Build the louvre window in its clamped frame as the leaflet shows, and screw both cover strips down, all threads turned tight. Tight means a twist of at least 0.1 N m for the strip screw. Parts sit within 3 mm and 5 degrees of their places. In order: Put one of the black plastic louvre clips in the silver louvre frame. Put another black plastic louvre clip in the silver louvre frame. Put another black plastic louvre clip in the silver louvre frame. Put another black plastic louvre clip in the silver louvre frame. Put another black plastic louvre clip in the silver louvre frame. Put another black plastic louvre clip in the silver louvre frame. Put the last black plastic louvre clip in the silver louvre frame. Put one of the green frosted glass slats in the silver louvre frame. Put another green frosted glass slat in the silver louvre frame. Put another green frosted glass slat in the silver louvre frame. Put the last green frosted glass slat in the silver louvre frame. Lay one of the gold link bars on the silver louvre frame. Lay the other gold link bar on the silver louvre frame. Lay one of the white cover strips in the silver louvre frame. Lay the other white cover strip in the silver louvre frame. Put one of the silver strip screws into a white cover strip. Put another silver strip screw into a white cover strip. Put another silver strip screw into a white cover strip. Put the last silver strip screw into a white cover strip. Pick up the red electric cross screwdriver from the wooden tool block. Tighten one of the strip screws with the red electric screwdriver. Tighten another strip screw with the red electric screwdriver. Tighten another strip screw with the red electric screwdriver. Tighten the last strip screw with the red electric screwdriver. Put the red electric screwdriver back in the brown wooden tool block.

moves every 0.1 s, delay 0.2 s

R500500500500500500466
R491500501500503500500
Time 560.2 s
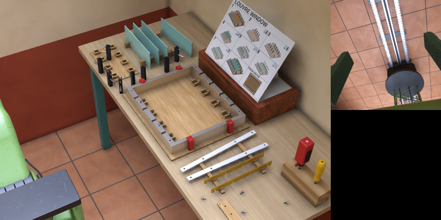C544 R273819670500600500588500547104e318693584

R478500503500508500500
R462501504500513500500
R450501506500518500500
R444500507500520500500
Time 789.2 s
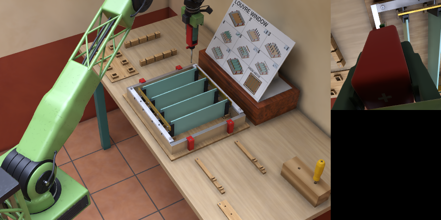C544 R518822695500600500553500415042e460703608

R444499469
R444501469
R443500468
R443500468
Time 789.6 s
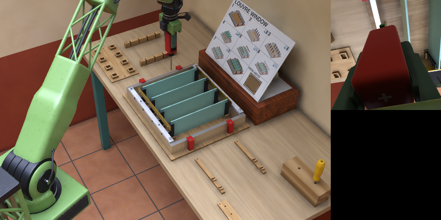C544 R493822681500600500553500415042e447686601

R444500469
R446500470
R450500472
R462504479
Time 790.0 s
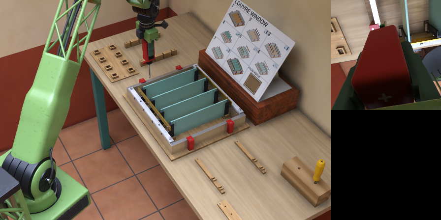C544 R469823668500600500553500415042e433674595

R476507487
R489505494
hold
hold
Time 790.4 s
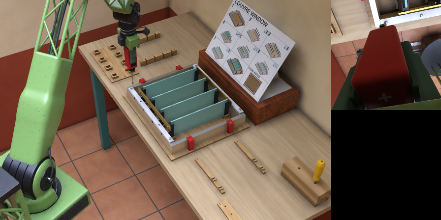C544 R454825660500600500553500415042e427671593

hold
hold
hold
R500504500
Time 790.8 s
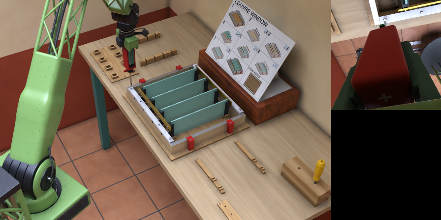C544 R454825660500600500553500415042e427671594

R500509499499500500500
R500510500
R499507500
R499508500
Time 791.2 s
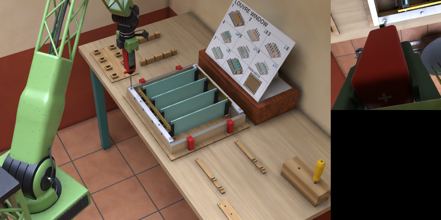C544 R454828660500600499553499415042e427672595

R500509500
hold
hold
hold
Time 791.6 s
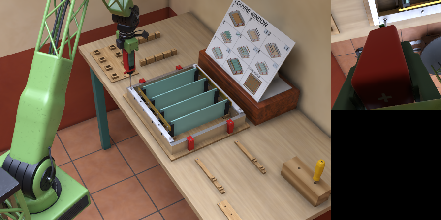C544 R453828660499600500553501415042e428673595

hold
R500509499
hold
hold
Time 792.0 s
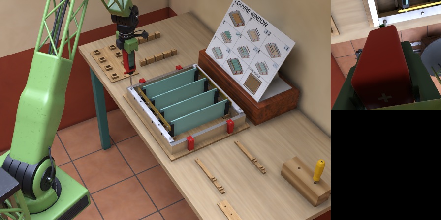C544 R453828660500600500553500415042e427673595

R500508499
hold
hold
hold
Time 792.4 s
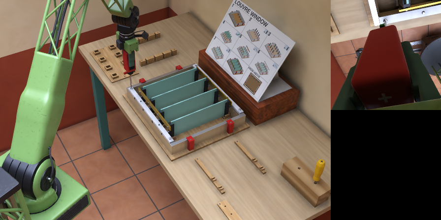C544 R453828660499600500553500415042e428673596

R501508500
hold
R501508499
R500508499
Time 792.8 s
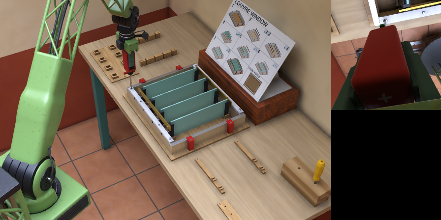C544 R454828660499600499553500415042e428673596

hold
hold
R501508499
hold
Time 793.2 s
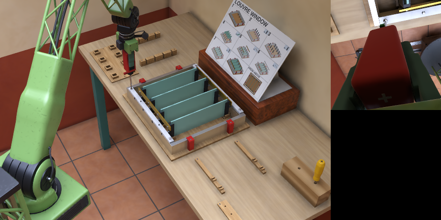C544 R453829660499600499553500415042e428673596

hold
hold
hold
hold
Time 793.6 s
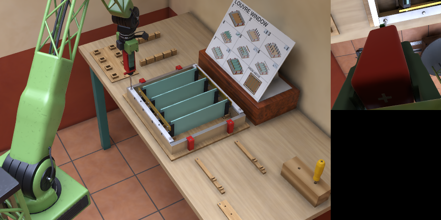C544 R453829660499600500553500415042e428673596

hold
hold
hold
hold
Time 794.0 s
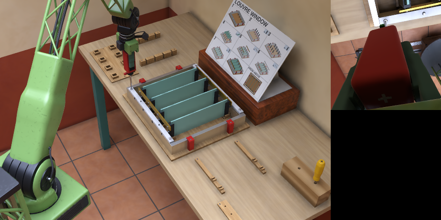C544 R454829660499600500554500416042e428673596

hold
hold
hold
R500490499
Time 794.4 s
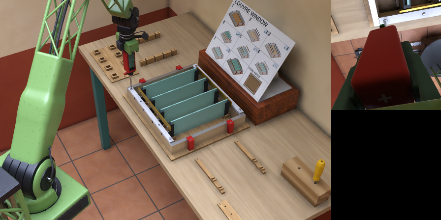C544 R454829660499600500554500416042e428673596

R503477495
R513473476
R525484455
R532498446
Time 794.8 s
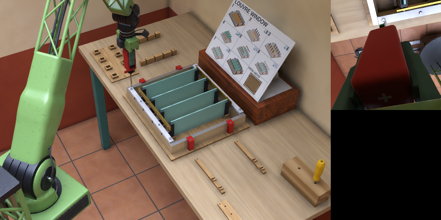C544 R456822655500600499553499415042e428668590

R532500443
R531499442
R532500443
R531500443
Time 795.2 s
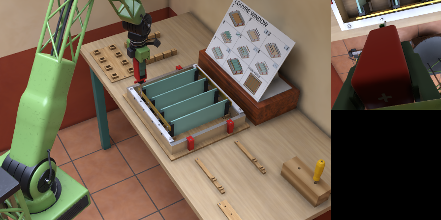C544 R468822634499600499553500415042e435664580

R531500443
R532500442
R532501443
R531500445500499500500
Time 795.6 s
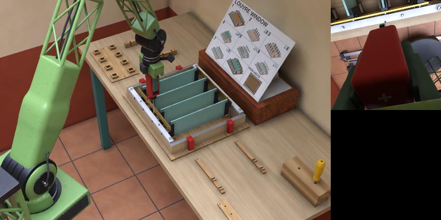C544 R483823605499600499553500415042e447658563

R529500448
R522504460
R514507475
R507505489
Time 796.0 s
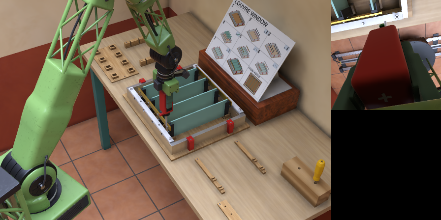C544 R495824583499600500553500415042e456657550

hold
hold
hold
hold
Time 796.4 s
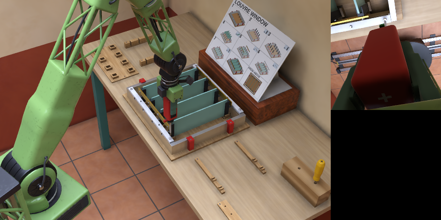C544 R497825581499600499553500415042e458657549

hold
R500504500
R500509499
R500510500
R500508500
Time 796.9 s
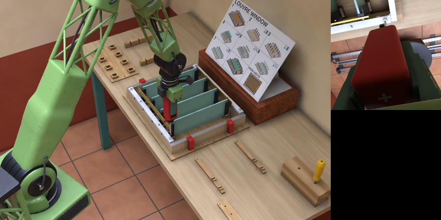C544 R497826581499600499553500415042e460659550

R500507500499500500500
hold
R500507499
hold
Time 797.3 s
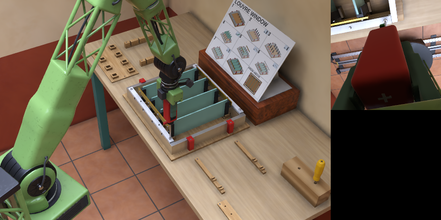C544 R497828581499600499553500415042e461659551

hold
R500507500
hold
hold
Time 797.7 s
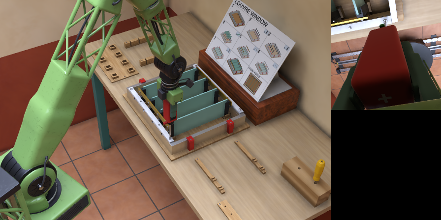C544 R497828581499600500553500415042e461660551

hold
R500507499
hold
hold
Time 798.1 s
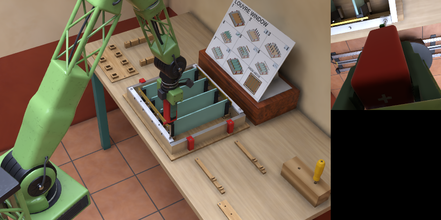C544 R497829581499600499553500415042e461660551

hold
R500506500
hold
hold
